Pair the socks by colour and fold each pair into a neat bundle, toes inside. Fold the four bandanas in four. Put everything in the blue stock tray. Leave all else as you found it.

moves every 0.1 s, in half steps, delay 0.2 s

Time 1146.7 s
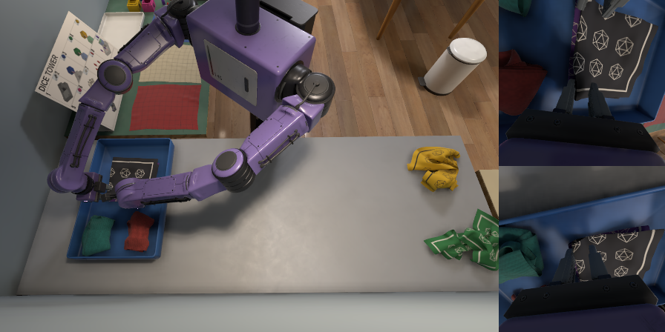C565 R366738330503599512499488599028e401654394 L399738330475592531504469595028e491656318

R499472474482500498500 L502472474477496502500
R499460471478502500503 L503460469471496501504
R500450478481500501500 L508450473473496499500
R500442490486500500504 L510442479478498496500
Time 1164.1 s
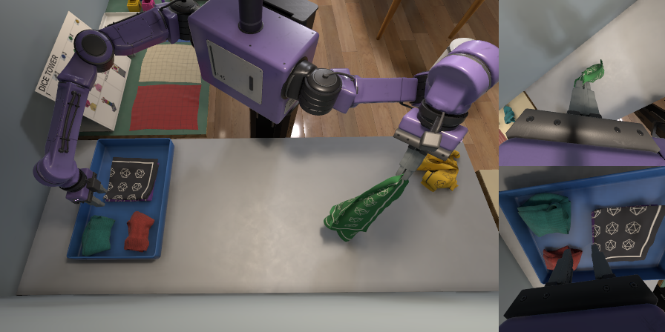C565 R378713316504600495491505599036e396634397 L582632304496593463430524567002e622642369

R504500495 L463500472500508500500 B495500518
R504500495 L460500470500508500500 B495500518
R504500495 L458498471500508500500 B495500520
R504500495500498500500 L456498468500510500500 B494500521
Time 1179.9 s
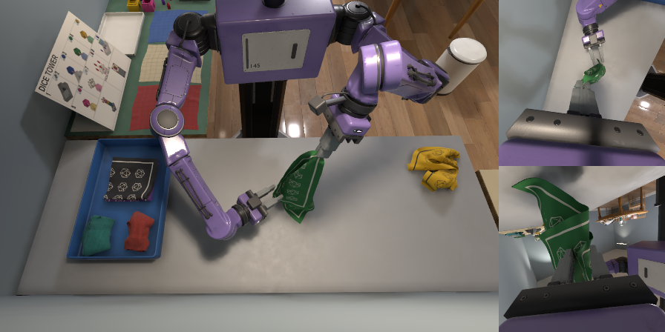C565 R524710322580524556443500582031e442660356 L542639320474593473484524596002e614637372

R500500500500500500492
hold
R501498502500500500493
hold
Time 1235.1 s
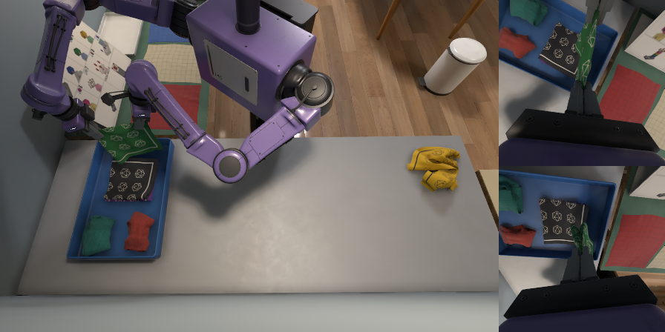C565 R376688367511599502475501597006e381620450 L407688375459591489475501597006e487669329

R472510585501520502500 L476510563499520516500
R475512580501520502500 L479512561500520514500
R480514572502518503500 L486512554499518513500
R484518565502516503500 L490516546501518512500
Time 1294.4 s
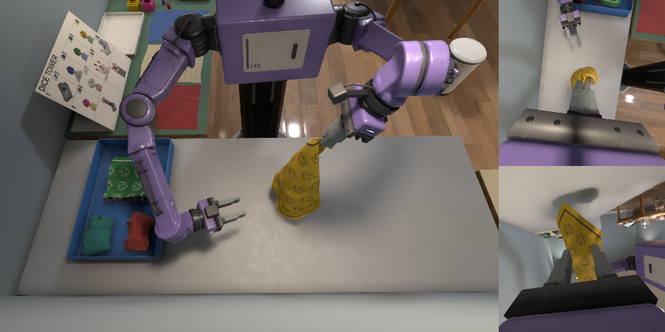C565 R494706309588531536462500593040e423656363 L542630323460592495503507600002e613629373

hold
hold
hold
hold
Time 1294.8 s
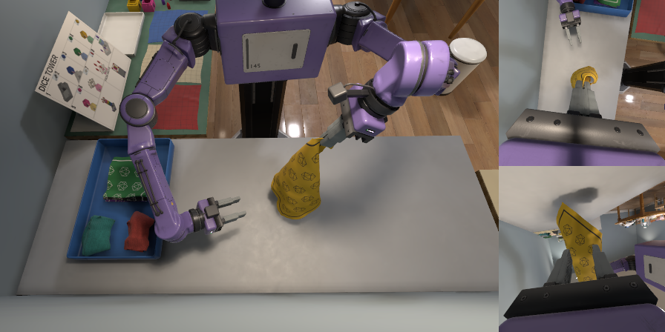C565 R494706309588531536462500593040e423656363 L542630323460592495503507600002e613629373

hold
hold
hold
hold
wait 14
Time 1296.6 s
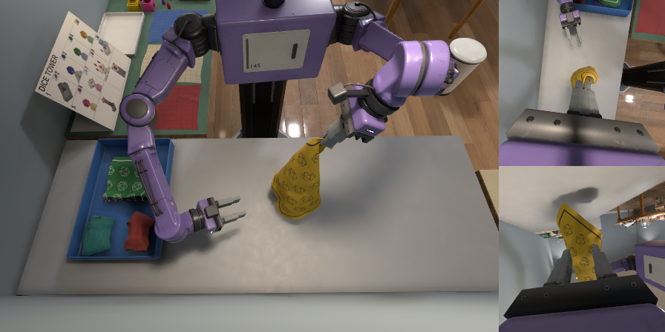C565 R494706309588531536462500593040e423656363 L542630323460592495503507600002e613629373

hold
hold
hold
hold
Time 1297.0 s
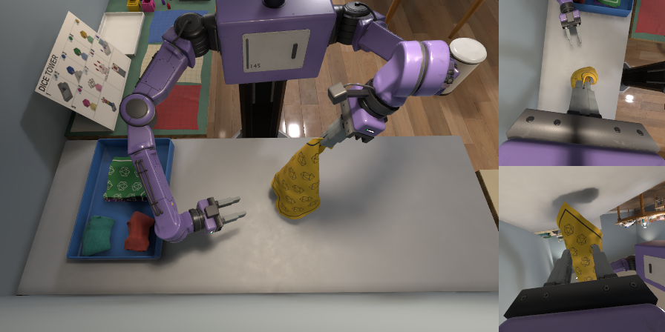C565 R494706309588531536462500593040e423656363 L542630323460592495503507600002e613629373

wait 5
L500500500502502506500e501516497
L499500498503504515500
L497502499504508524500
L497504499507510531500
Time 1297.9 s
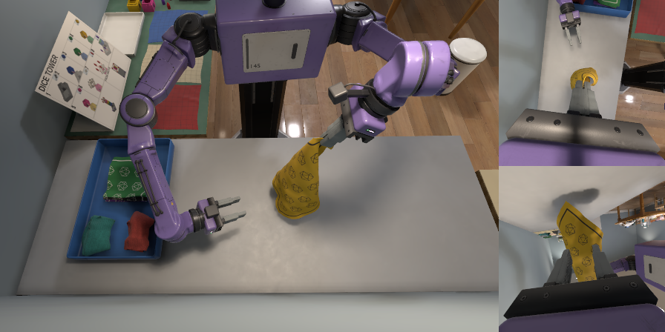C565 R494706309588531536462500593040e423656363 L542630323458590496504507600002e613630373

L498504501507512539500e519548504
L498504501509512540500e527544511
L496504501507512541500
L496502501506510540500e522540511
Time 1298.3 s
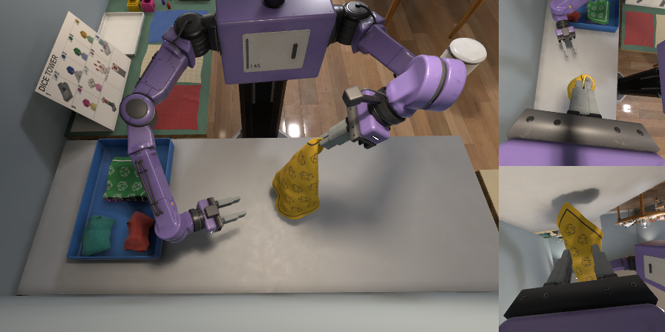C565 R494706309588531536462500593040e423657363 L542630323441581502509504600002e616638373

L496504501507508534500
L498502501505506528500e518522509
L500500500
hold
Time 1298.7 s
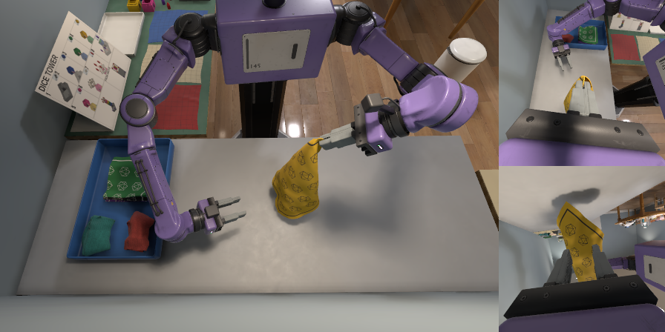C565 R494706309588531536462500593040e423657363 L541631322426567508513503599002e619644374

hold
hold
hold
hold
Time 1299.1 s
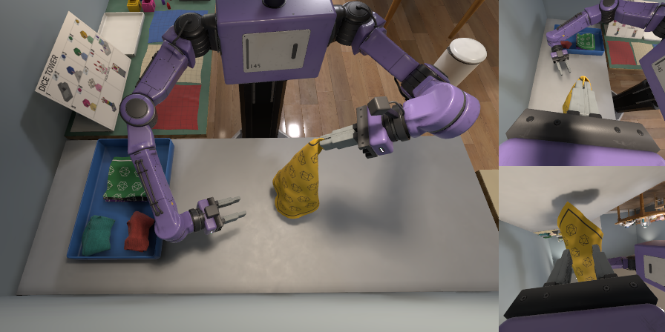C565 R494706309588531536462500593040e423657363 L541631323424565509514503599002e620644375

hold
hold
hold
hold
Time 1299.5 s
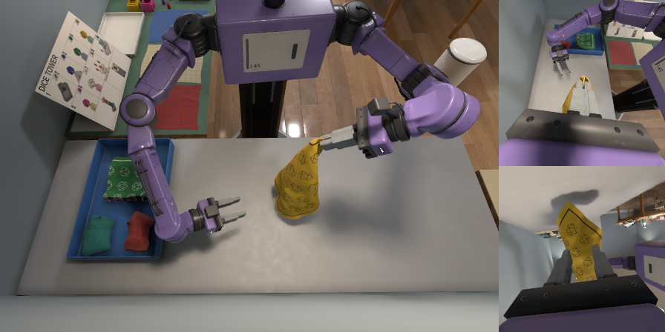C565 R494706309588531536462500593040e423657363 L541631322424565509514503599002e620644375

hold
hold
hold
hold
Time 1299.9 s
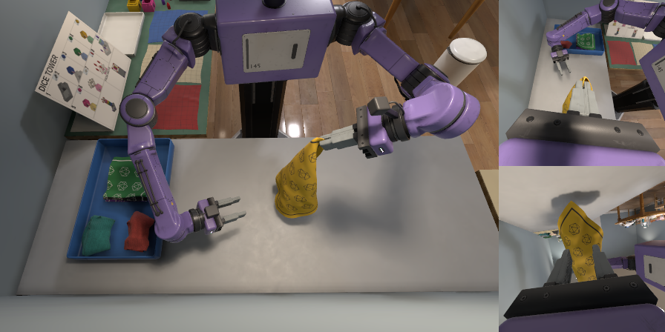C565 R494706309588531536462500593040e423657363 L541631322424565509514503599002e620644375

hold
hold
hold
hold
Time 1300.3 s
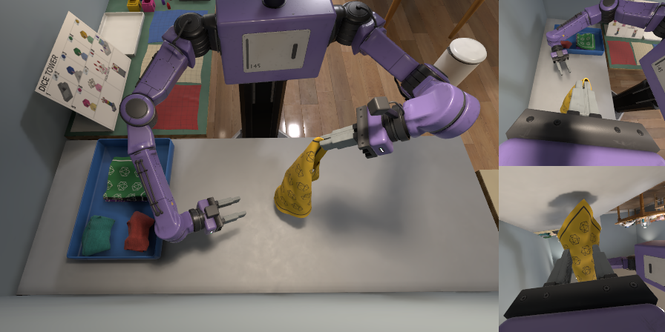C565 R494706309588531536462500593040e423657363 L541631322424565509514503599002e620644375

hold
hold
hold
hold
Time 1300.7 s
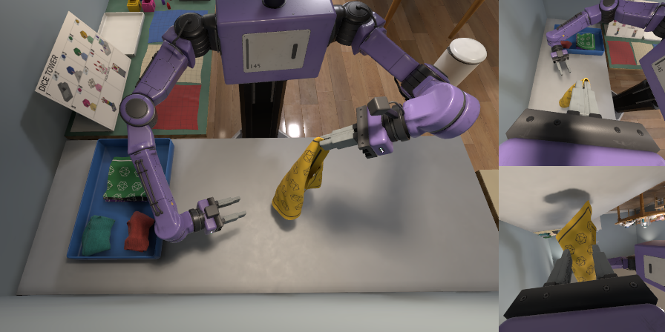C565 R494706309588531536462500593040e423657363 L541631322424565509514503599002e620644375

hold
hold
hold
hold
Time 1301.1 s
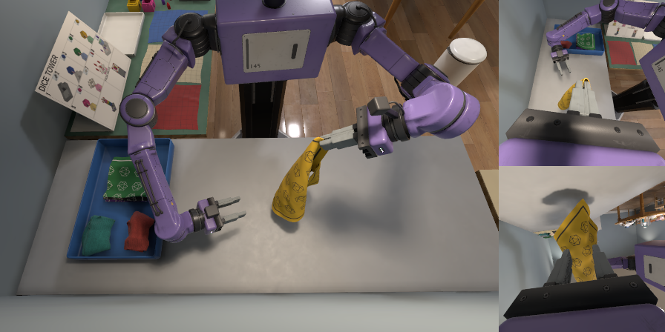C565 R494706309588531536462500593040e423657363 L541631322424565509514503599002e620644375

hold
hold
hold
hold
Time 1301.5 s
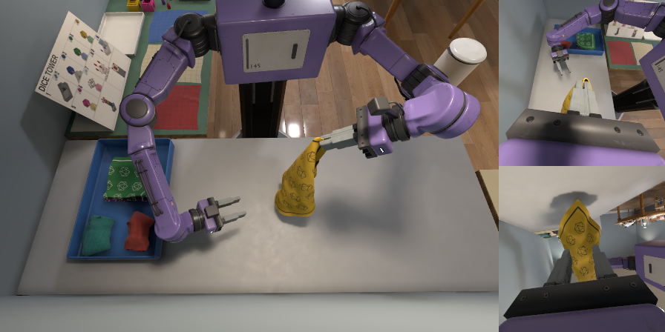C565 R494706309588531536462500593040e423657363 L541631322424565509514503599002e620644375

hold
hold
hold
hold
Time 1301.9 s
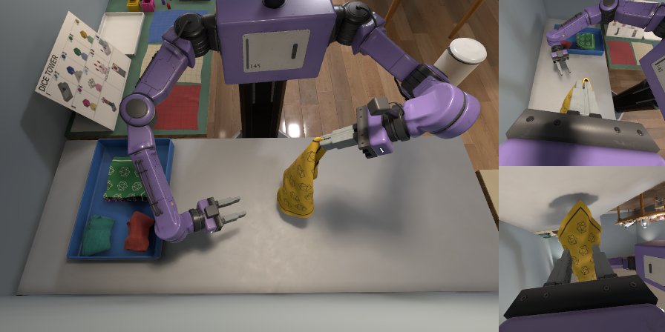C565 R494706309588531536462500593040e423657363 L541631322424565509514503599002e620644375

hold
hold
hold
hold
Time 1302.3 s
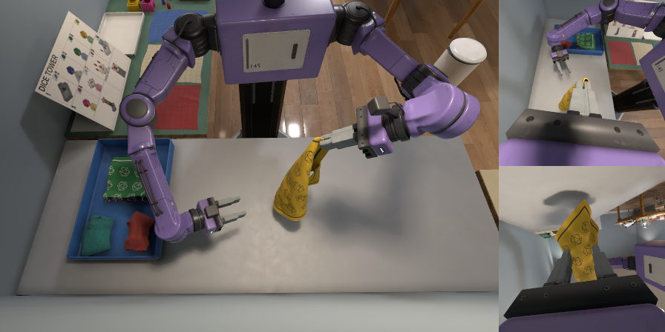C565 R494706309588531536462500593040e423657363 L541631322424565509514503599002e620644375

hold
hold
hold
hold
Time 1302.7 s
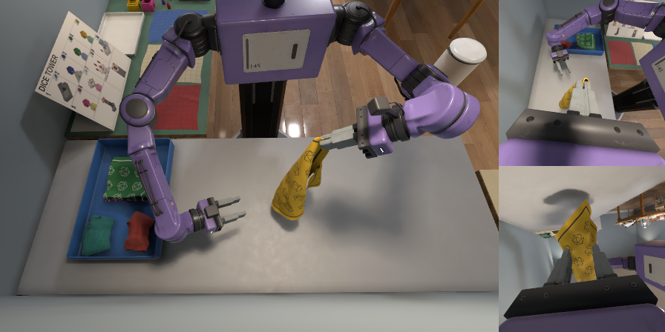C565 R494706309588531536462500593040e423657363 L541631322424565509514503599002e620644375

hold
hold
hold
hold
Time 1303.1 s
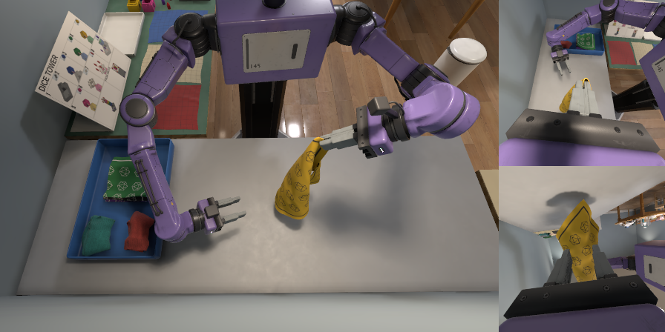C565 R494706309588531536462500593040e423657363 L541631322424565509514503599002e620644375

hold
hold
hold
hold
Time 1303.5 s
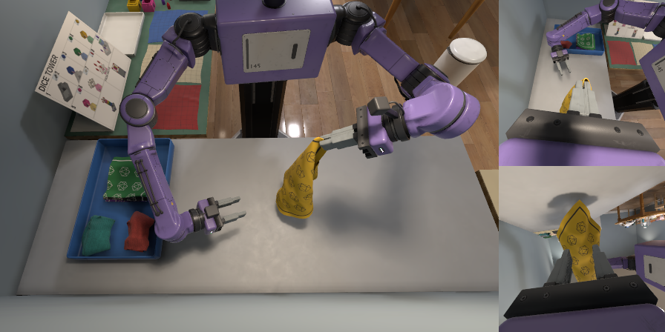C565 R494706309588531536462500593040e423657363 L541631322424565509514503599002e620644375

hold
hold
hold
hold
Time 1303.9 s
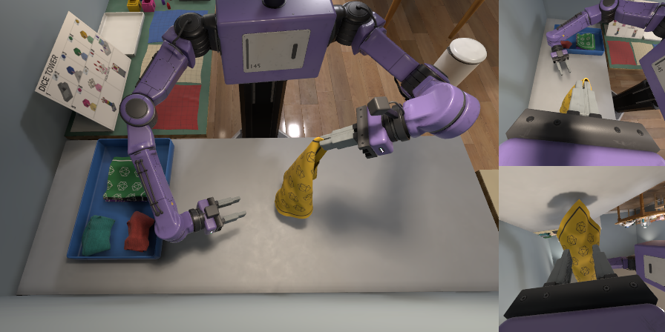C565 R494706309588531536462500593040e423657363 L541631322424565509514503599002e620644375

hold
hold
hold
hold
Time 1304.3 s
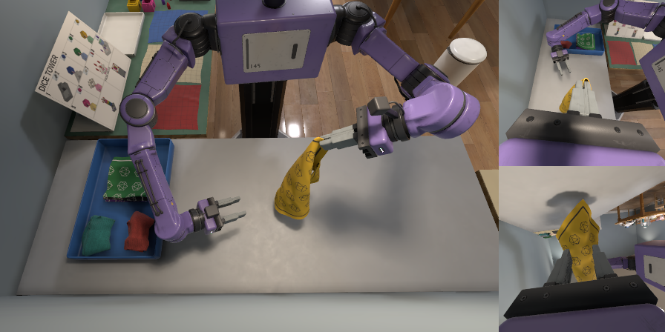C565 R494706309588531536462500593040e423657363 L541631322424565509514503599002e620644375

hold
hold
hold
hold
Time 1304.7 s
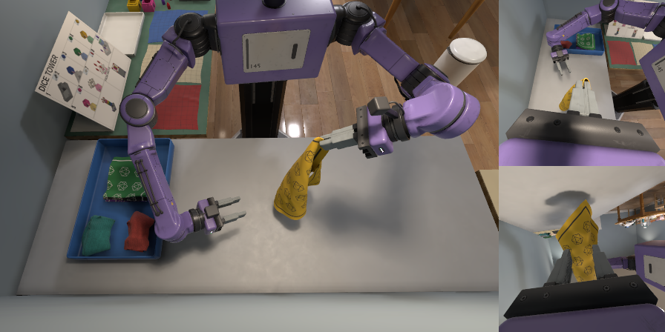C565 R494706309588531536462500593040e423657363 L541631322424565509514503599002e620644375

hold
hold
hold
hold
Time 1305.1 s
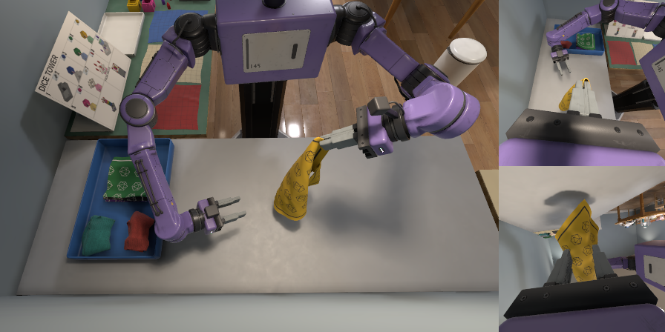C565 R494706309588531536462500593040e423657363 L541631322424565509514503599002e620644375

hold
hold
hold
hold
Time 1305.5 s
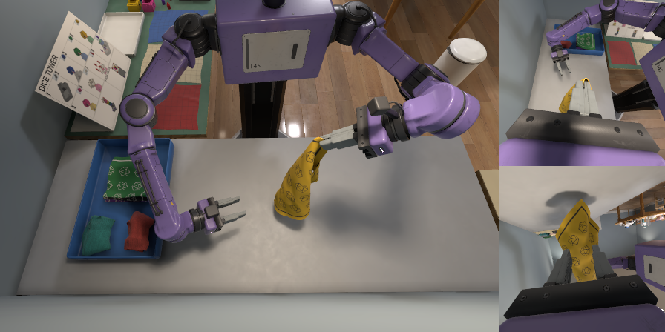C565 R494706309588531536462500593040e423657363 L541631322424565509514503599002e620644375

hold
hold
hold
hold
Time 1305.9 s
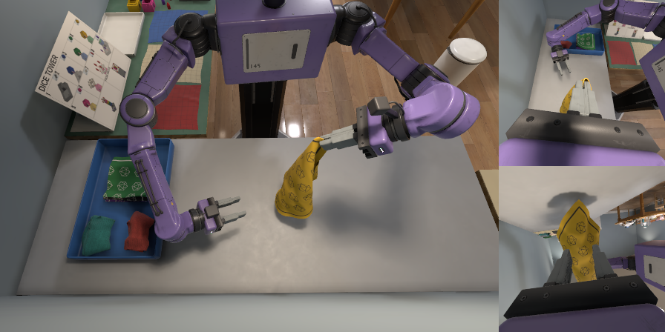C565 R494706309588531536462500593040e423657363 L541631322424565509514503599002e620644375

hold
hold
hold
hold
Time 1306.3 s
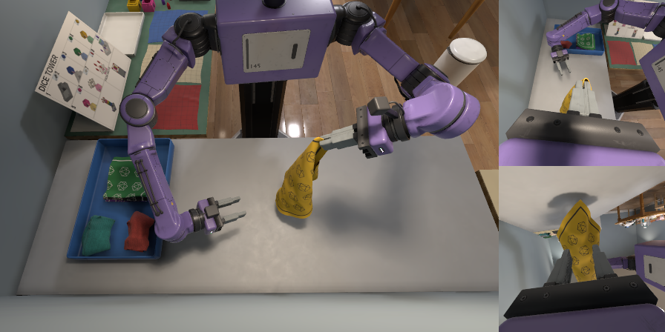C565 R494706309588531536462500593040e423657363 L541631322424565509514503599002e620644375

hold
hold
hold
hold
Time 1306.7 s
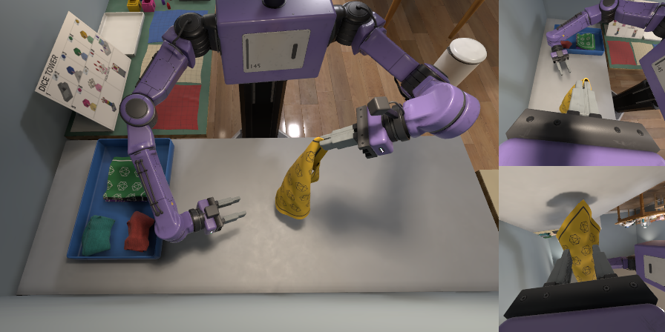C565 R494706309588531536462500593040e423657363 L541631322424565509514503599002e620644375

hold
hold
hold
hold
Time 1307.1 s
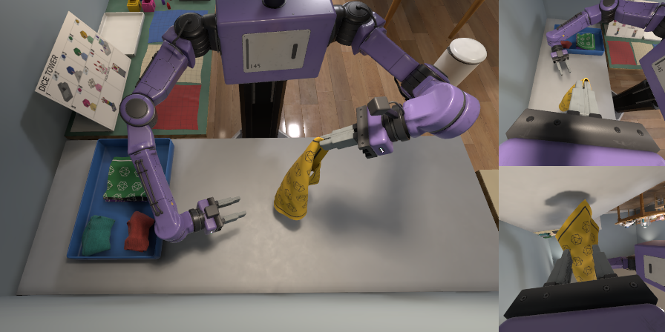C565 R494706309588531536462500593040e423657363 L541631322424565509514503599002e620644375

hold
hold
hold
hold
hold
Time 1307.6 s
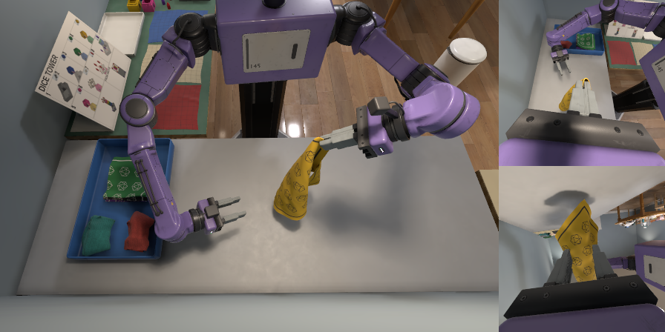C565 R494706309588531536462500593040e423657363 L541631322424565509514503599002e620644375

hold
hold
hold
hold
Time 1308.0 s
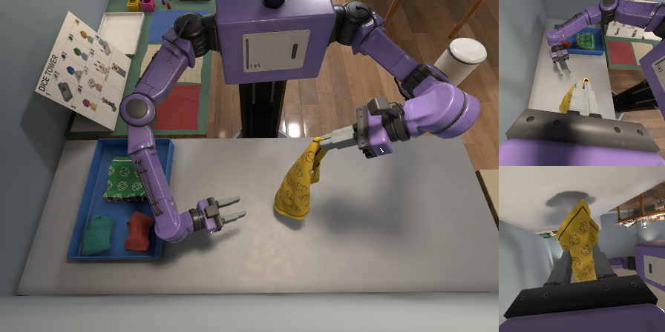C565 R494706309588531536462500593040e423657363 L541631322424565509514503599002e620644375

hold
hold
hold
hold
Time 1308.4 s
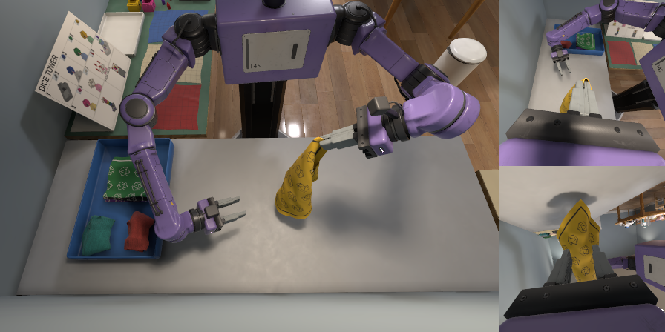C565 R494706309588531536462500593040e423657363 L541631322424565509514503599002e620644375

hold
L499500503500504500500
L499500506500508500500
Re500502500 L498500508500514500500e499484498
L500500510500518500500
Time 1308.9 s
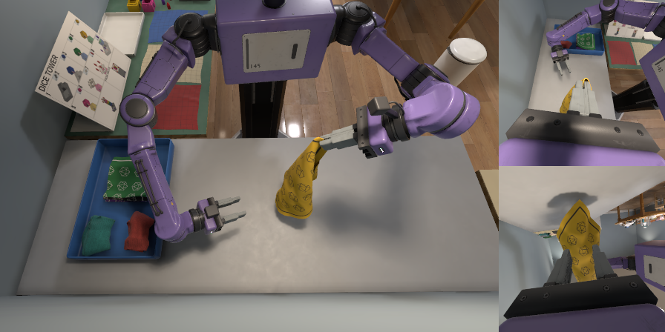C565 R494706309588531536462500593040e423657363 L541631323424565509515503599002e620644375

L501500512502520499500
L502500513502522499500
L502500513502524499500
L500500514500524500500
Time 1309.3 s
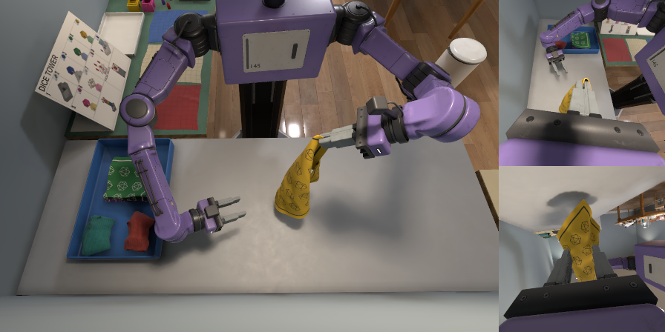C565 R494706309588531536462500593040e423657363 L541631324426565517524502597002e619641375

L500500514500524500500
L500500514500524500500
L500500514499524498500
L500500514499524498500
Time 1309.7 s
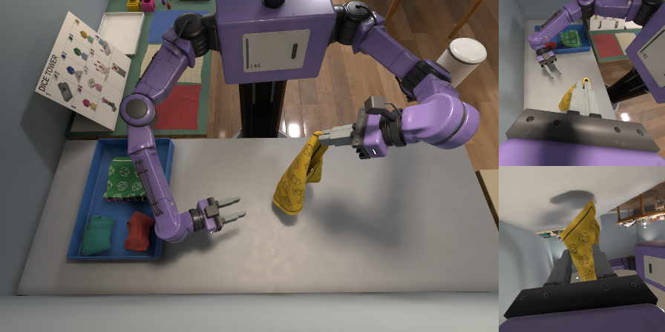C565 R494706309588531536462500593040e423657363 L541631326429565527537502593002e617639374

L500500514499524498500
L500502514500522500500
L500500514500522500500
L502500513498522501500
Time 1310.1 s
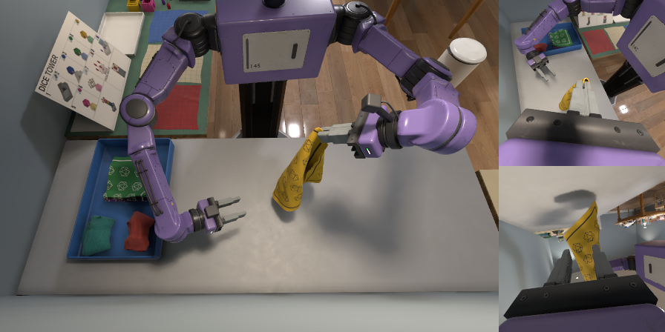C565 R494706309588531536462500593040e423657363 L542631329433566536549502587002e614636373

L502500513498524501500
L500500514497524499500
L500502514499524498500
L500500514499524498500
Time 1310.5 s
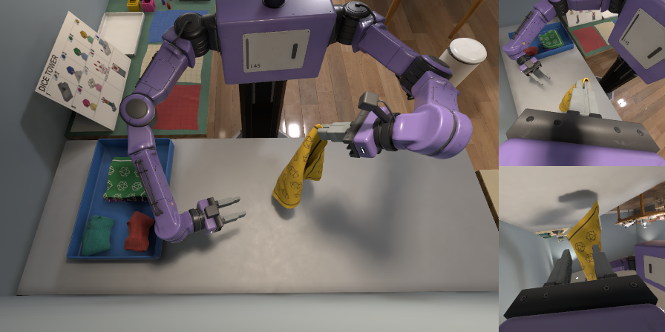C565 R494706309588531536462500593040e423657363 L542631331438565543559503580002e612633372

L500502514499524498500
L500500514499524498500
L500500514499524498500
L500500514499524498500
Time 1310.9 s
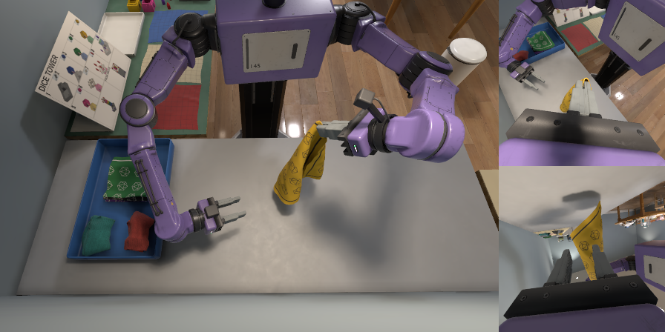C565 R494706309588531536462500593040e423657363 L542632333445566551570503572002e610629371

L500500514499524498500
L500500514499524498500
L502500513499524498500
L501500512499522498500e480460506
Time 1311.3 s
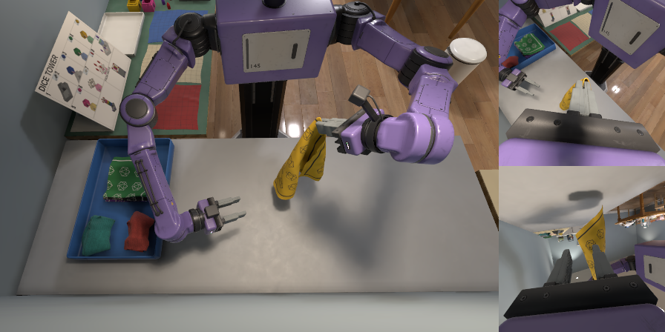C565 R494706309588531536462500593040e423657363 L542632335453567557579503562002e607625371

L500498510499518498500e483462507
L500498507499514498500e484464509
hold
hold
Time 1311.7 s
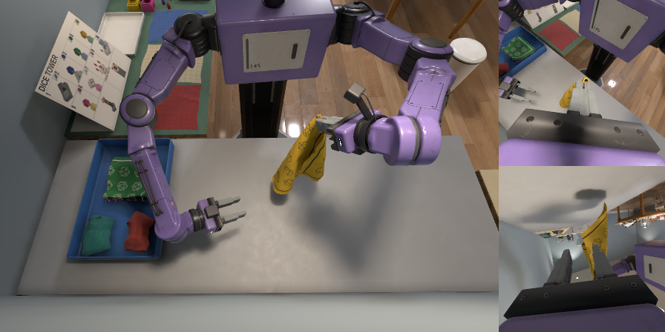C565 R494706309588531536462500593040e423657363 L542632337460568562585503552002e604619372

L501500502
hold
hold
hold
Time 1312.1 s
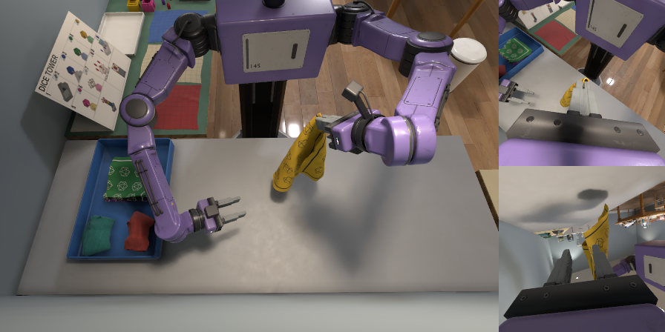C565 R494706309588531536462500593040e423657363 L542632337462568563587502550002e603617373

hold
hold
hold
hold
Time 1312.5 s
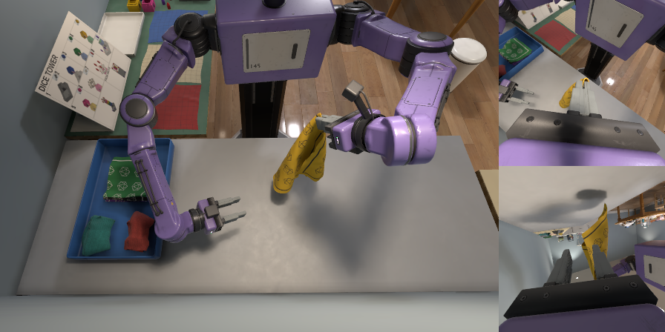C565 R494706309588531536462500593040e423657363 L542632337462568563587502550002e603617373

hold
hold
hold
hold
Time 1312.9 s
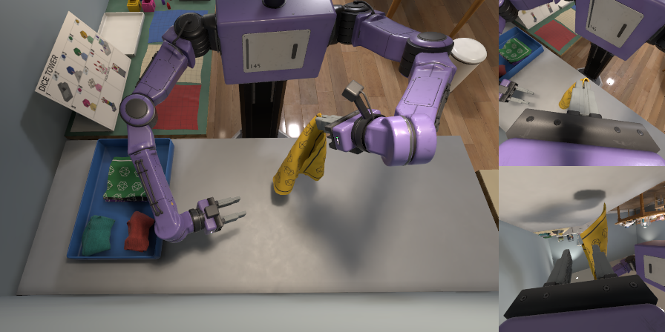C565 R494706309588531536462500593040e423657363 L542632337462568563587502550002e603617373

hold
hold
hold
hold
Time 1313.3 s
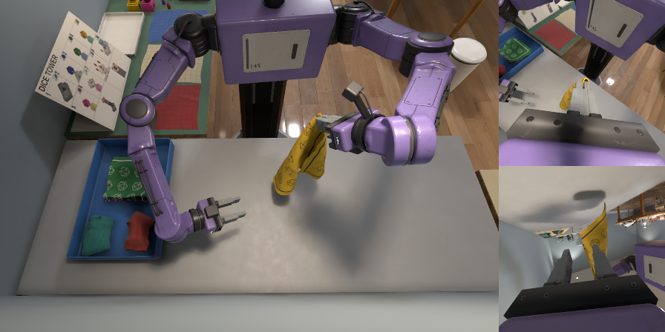C565 R494706309588531536462500593040e423657363 L542632337462568563587502550002e603617373

hold
hold
hold
hold
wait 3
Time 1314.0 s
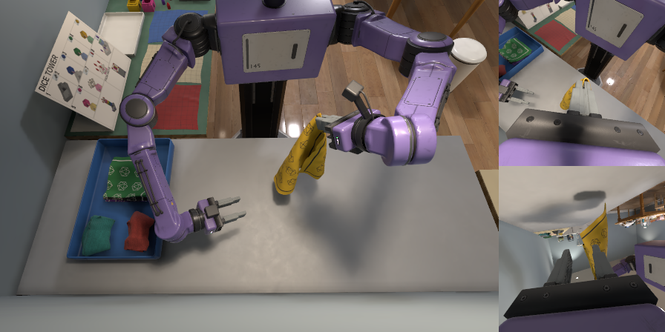C565 R494706309588531536462500593040e423657363 L542632337462568563587502550002e603617373

hold
hold
hold
hold
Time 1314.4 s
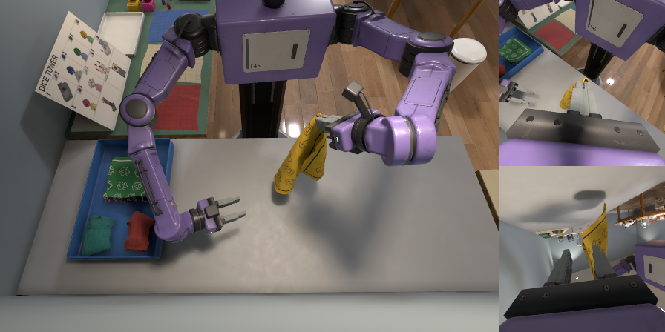C565 R494706309588531536462500593040e423657363 L542632337462568563587502550002e603617373

hold
hold
hold
hold
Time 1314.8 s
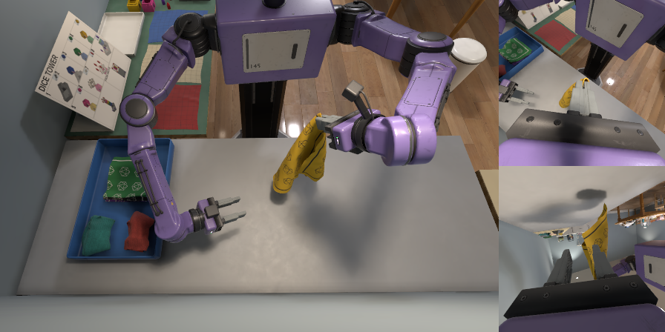C565 R494706309588531536462500593040e423657363 L542632337462568563587502550002e603617373

hold
hold
hold
hold
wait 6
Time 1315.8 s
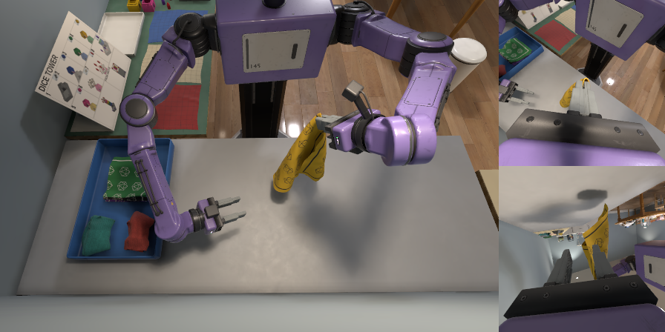C565 R494706309588531536462500593040e423657363 L542632337462568563587502550002e603617373

hold
hold
hold
hold
